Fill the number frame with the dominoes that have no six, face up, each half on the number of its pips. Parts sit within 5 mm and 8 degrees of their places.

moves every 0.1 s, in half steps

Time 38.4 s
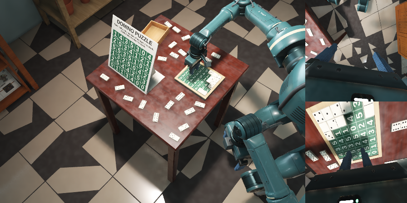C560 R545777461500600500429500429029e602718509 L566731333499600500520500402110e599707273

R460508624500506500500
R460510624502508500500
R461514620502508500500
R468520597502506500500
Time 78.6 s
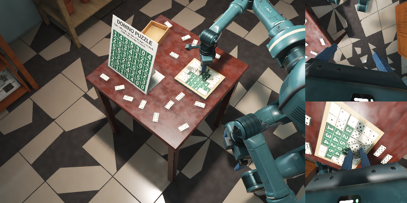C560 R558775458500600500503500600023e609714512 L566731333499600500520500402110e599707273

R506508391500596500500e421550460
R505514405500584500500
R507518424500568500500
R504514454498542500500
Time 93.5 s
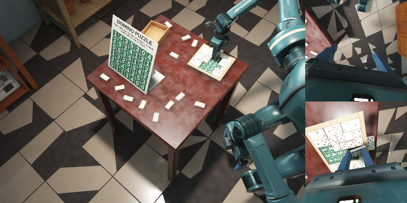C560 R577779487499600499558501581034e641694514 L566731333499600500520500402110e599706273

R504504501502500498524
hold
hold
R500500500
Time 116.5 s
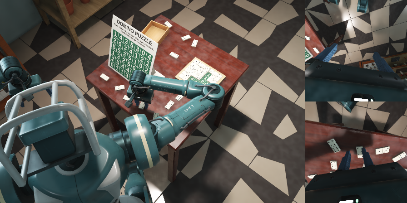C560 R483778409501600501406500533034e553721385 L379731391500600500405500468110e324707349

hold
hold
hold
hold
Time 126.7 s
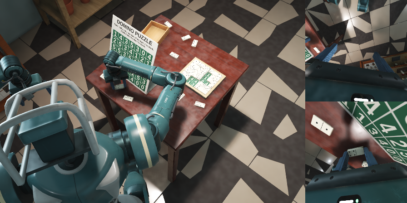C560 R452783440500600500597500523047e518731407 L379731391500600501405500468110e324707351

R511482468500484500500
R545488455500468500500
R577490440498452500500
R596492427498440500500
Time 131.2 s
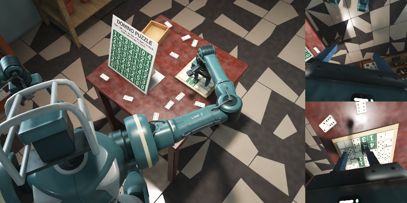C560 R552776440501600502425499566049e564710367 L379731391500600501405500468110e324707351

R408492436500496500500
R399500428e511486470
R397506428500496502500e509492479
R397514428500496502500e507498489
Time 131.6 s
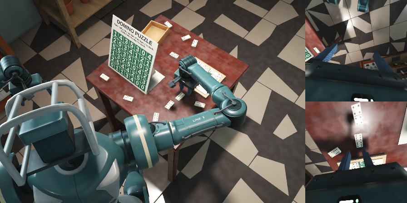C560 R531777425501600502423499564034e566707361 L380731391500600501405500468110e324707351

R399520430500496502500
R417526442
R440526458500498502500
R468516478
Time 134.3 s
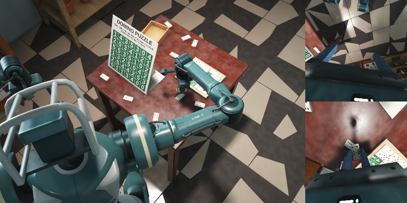C560 R531777431500600500494500600023e565709365 L380731391500600501405500468110e324707351

R573498578500608498500
R571502576500606498500
R558508562500586498500
R543512547502562498500
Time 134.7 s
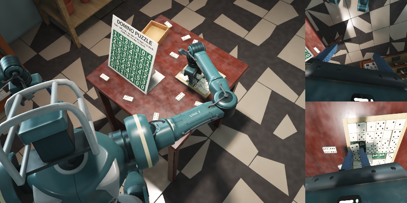C560 R544778445500600499558501581023e561714373 L380731391500600501405500468110e324707351

R523510526502534498500
hold
hold
hold
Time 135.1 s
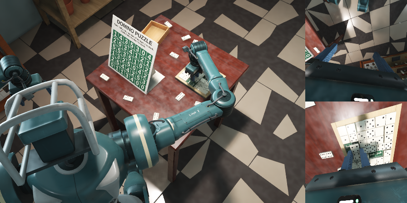C560 R546778447501600500566499575023e560715375 L379731391500600501405500468110e324707351

hold
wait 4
R498504500506500508500
R496506501511500513500
R498510502510500510500
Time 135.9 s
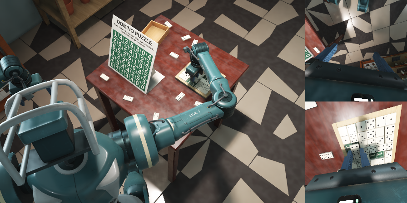C560 R546779447496600504566499575023e561714372 L380731391500600501405500468110e324707351

R500512500
R502508498
R505502497498500500500
R502502498494500492500
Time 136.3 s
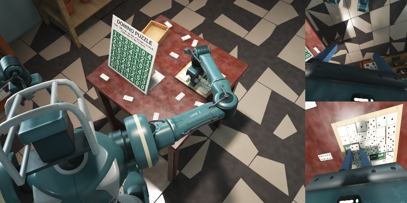C560 R546781447494600506566500575023e562714372 L379731391500600501405500468110e324707351

R500506500487500485500
R503506503
R506502508
hold
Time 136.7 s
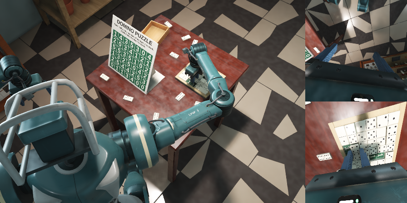C560 R547782448501600500566500575023e560716375 L379731391500600501405500468110e324707351

R503502503500500498514
R502502500500500498511
hold
hold
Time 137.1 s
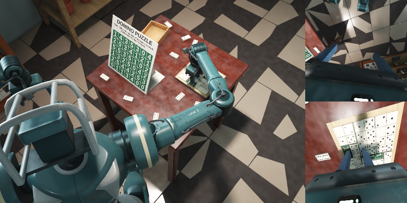C560 R547782448502600500566499575034e560716376 L379731391500600501405500468110e324707351

R500498500
R500490500498500502500
R494478499498504502500
R470476487500522502500
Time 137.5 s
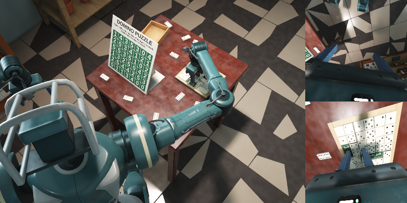C560 R547779448501600499567500574034e559716376 L380731391500600501405500468110e324707351

R441480472500544500524
R417486450500562500500
R405490431500572500500
R406494415500570502500
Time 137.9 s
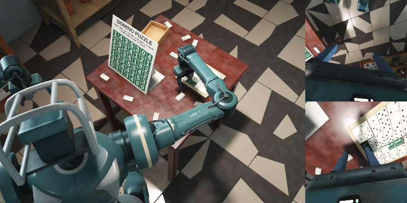C560 R531776439501600499591500542057e562713372 L379731391500600501405500468110e324707351

R411496406500562502500
R416498401500554502500
R418500399500548502500
R416500401500544502500
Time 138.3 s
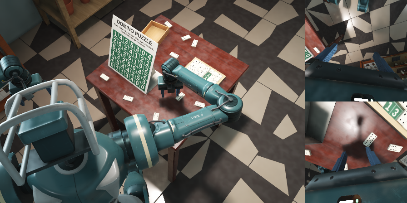C560 R513776419500600500600500503058e565710366 L379731391500600501405500468110e324707351

R408502407500540502500
R395504429498534502500
R384506459498530500500e456548584
R380510504500522500500e433552608
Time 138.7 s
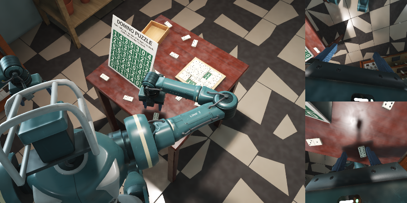C560 R492777404500600499597500477058e560715375 L380731391499600501405500468110e324706351

R384508541500516500500e416550610
R391512566498510500500e406550600
R401510576500506500500e406542581
R423512569
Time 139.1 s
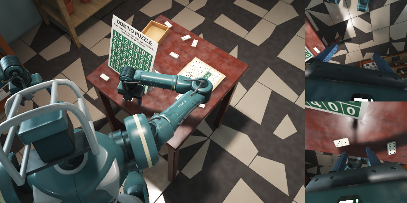C560 R469779416500600499595500469058e541725396 L379731391499600501405500468110e324707351

R447512554
R478514534
R500516518
R506512508
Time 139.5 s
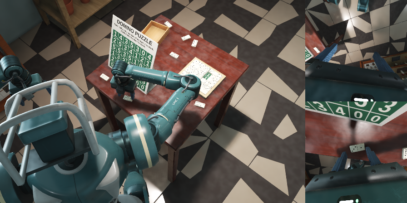C560 R463781424500600500595500469058e533728401 L379731391500600501405500468110e324707351

hold
hold
R504512499500502500500
R507524497
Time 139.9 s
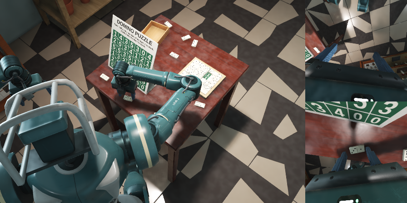C560 R463783424500600500595500469058e534728400 L379731391500600501405500468110e324707351

R505524497500502500500
R502516498500502500482
R500508500
hold
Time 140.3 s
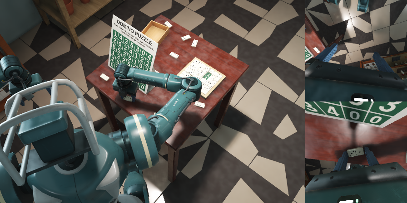C560 R464787424500600500595500467048e534730399 L379731391500600501405500468110e324707351

hold
R500498500
R500488500
R498478500500500500490
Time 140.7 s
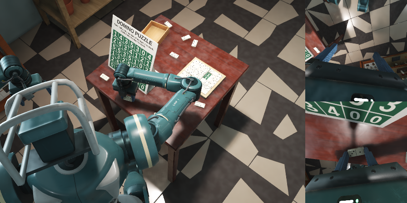C560 R464786424500600500595500467047e534729399 L379731391500600501405500468110e324707351

R492474492
R489478483500494500500
R514482474500472500500
R549486466500444500500
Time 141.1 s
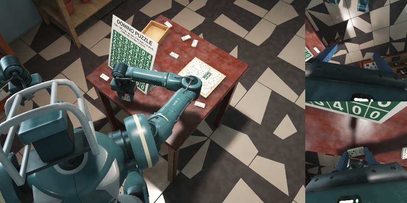C560 R464781421500600500597500475047e535728399 L379731391500600501405500468110e324707351

R581486459500416502500
R600488455498396500500
R609488463498388500500
R610490478500388500500
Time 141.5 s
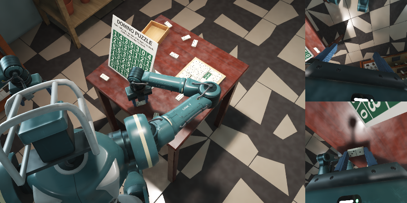C560 R480779413500600500594500534047e552720385 L380731391500600501405500468110e324707351

R605492497500394500500
R600494512500398498500
R596496528500402498500
R597496542500406500500
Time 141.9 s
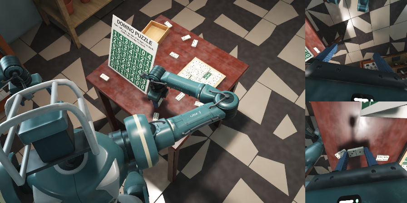C560 R504777414501600500537500593047e563712369 L379731391500600501405500468110e324707351

R598498555500408500500
R600500568502406498500
R599500578502406498500
R598502586500410498500
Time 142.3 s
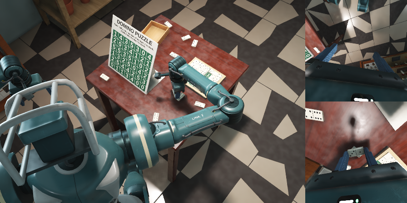C560 R525777427500600501472499596047e565709365 L379731391500600501405500468110e324707351

R593506589500412498500
R577510575500428498500
R556512554500448498500
R528508529502472498500
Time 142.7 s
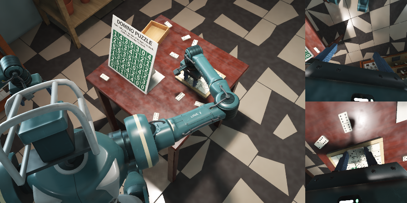C560 R542778442500600500428500570047e562713371 L380731391500600501405500468110e324707351

R508504512
hold
hold
R496506499500498500500
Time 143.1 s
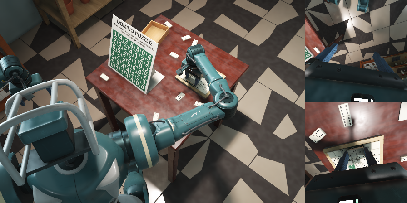C560 R543779444500600502425499566047e562713372 L379731391500600501405500468110e324707351

R495512497
R497514497500498502500
R500510500
R503506503
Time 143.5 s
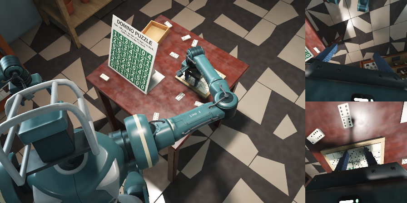C560 R542781444499600502424499565047e562713372 L380731391500600501405500468110e324707351

R503502505
hold
R500502502
hold
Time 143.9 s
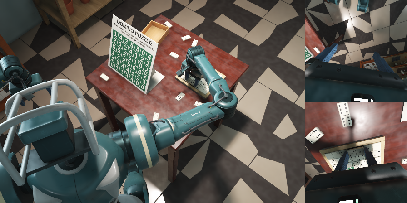C560 R543782444499600502424499566047e562714372 L379731391500600501405500468110e324707351

R500504500498500500514
R500502498500500500511
R500502498500500500500
R502502498
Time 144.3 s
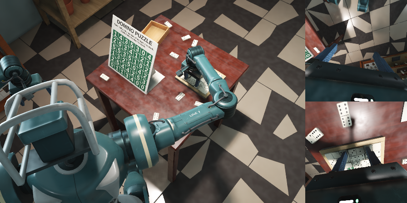C560 R543782444500600501424499566058e562714372 L379731391500600501405500468110e324707351

R502500500
R502490500
R497480497
R476476478
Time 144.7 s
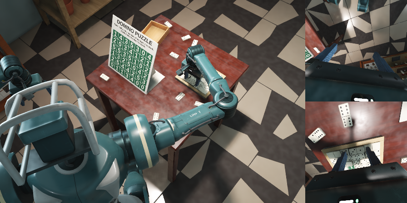C560 R542779443500600501424499566058e562713372 L380731391500600501405500468110e324707351

R453480454
R429486433500498500500
R411490421
R402494416498498500500
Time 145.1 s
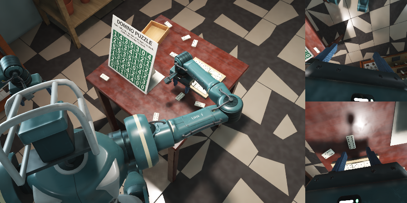C560 R526776429500600501424499565058e564710366 L379731391500600501405500468110e324707351

R397496419
R391496428
R385498439500498502500
R378500458e469530565
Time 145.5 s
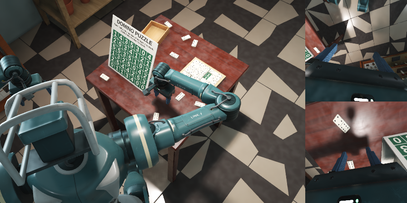C560 R503776415500600501423500564058e563712369 L379731391500600501405500468110e324707351

R374502478500498500500e450540587
R372500504500498500500e428546603
R374504523e413544603
R379504544500498502500
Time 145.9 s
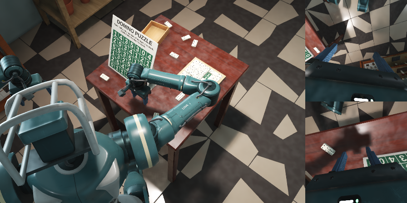C560 R477776417501600501422500563058e549720389 L380731391499600501405500468110e324707351

R386506558500496500500
R391508572
R398508579
R404510587
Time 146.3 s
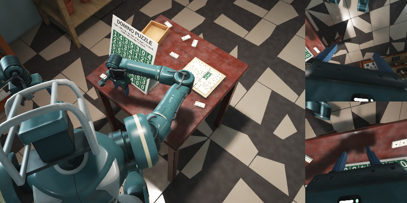C560 R454778433501600500422501562058e527726405 L380731391499600501405500468110e324707351

R407510592502498500500
R411512595
R415514594
R431516577502498500500
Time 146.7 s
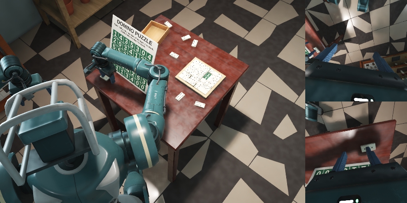C560 R436780452501600500421501561058e502726412 L379731391499600501405500468110e324707351

R452516557
R476512532
R493506513
hold
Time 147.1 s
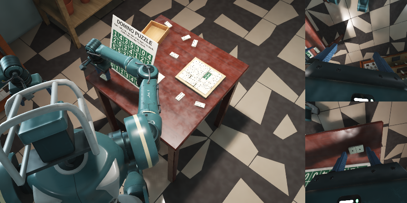C560 R431782457501600501421500561058e491726413 L380731391499600501405500468110e324707351

hold
hold
hold
R502500502
hold
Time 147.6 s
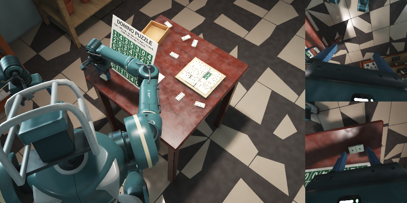C560 R432782458501600501421500561058e491726413 L380731391500600501405500468110e324707351

hold
hold
R500510498
R498522498502498500500
R498524498
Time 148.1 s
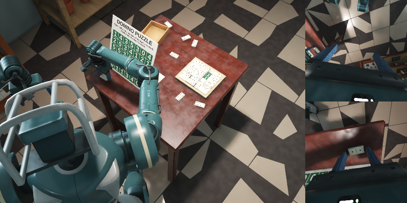C560 R431785457501600502420500560058e492727413 L379731391500600501405500468110e324707351

R500516500500500500482
hold
R500502500
hold
hold
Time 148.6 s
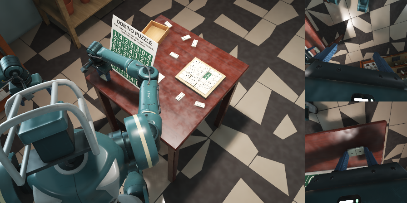C560 R431786457501600501420500560047e491728413 L379731391500600501405500468110e324707351

R500490500
R505478497500500500490
R527474481500504500500
R552478460500510500500
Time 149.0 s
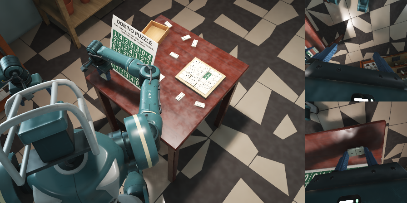C560 R433783456501600502421500561047e495727413 L379731391500600501405500468110e324707351

R582484438500514500500
R599486424498518502500
R607488416498520502500
R608490414498522500500
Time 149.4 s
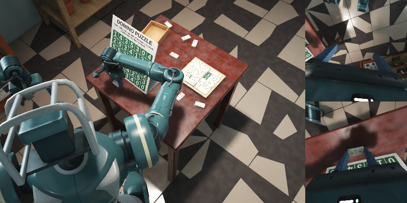C560 R452780441500600502429499570047e520727408 L380731391500600501405500468110e324707351

R606492413498526500500
R608492414496530499500
R611494418496532499500
R615494426498536500500
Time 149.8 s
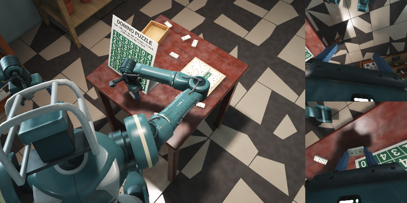C560 R475778423501600501445499583047e544723394 L379731391500600501405500468110e324707351

R621494443498544500500
R629496466498550500500
R633496493498556500500
R633496518500558500500
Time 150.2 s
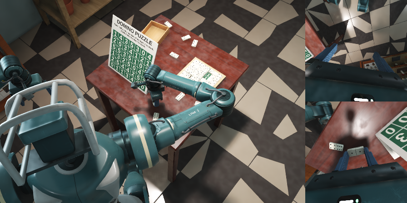C560 R501777415501600501477500597047e561714372 L380731391500600501405500468110e324707351

R630498540500556500500
R625500555500552500500
R620500566500552500500
R615500571500550498500
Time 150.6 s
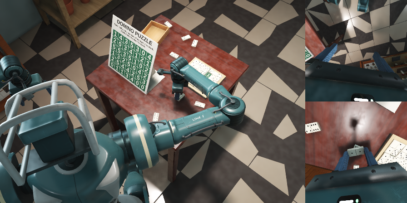C560 R527777425500600500516500599047e566708363 L379731391500600501405500468110e324707351

R612500577500548498500
R609502582500546498500
R605504587500546498500
R598508586500544498500
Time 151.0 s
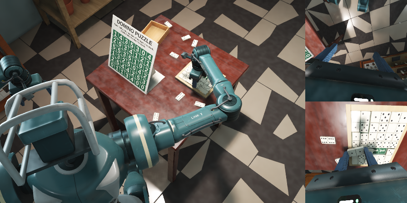C560 R551777442500600500549500587047e563712369 L380731391500600501405500468110e324707351

R578510573500538498500e468522560
R556512554500526498500e469516548
R530506531500514498500
R510506508500504498500
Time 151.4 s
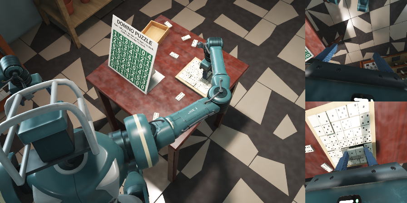C560 R564779453499600499566501575047e557716379 L379731391500600501405500468110e324706351

hold
hold
R498500502
hold
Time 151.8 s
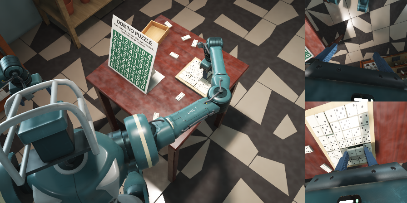C560 R564779453500600500566500575047e557716379 L379731391500600501405500468110e324706351

R500502502503500497500
R502504502511500488500
R502508502513500487500
R500510500
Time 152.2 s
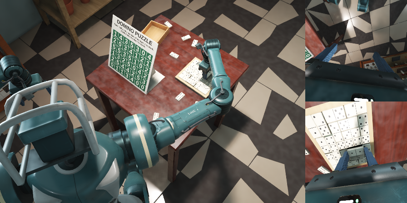C560 R564780454507600505566492575047e559715377 L379731391500600501405500468110e324706351

R498510500
R495506497
R495502497495500505500
R498504498487500511500
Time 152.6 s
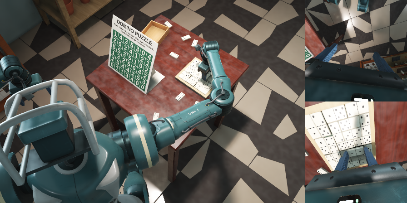C560 R563781453506600505566492575047e559715376 L379731391500600501405500468110e324706351

R500506502487500511500
hold
R500502500498500502514
R500502500500500500511
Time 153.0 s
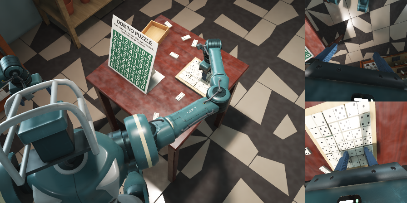C560 R563782453500600499566501575052e557717380 L379731391500600501405500468110e324706351

hold
hold
R502496500
R502484500
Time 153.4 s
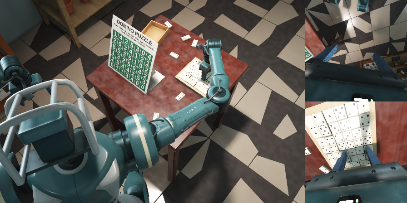C560 R563781453501600499566500575058e557717380 L380731391500600501405500468110e324706351

R492480490
R478486472
R462484450
R449468435
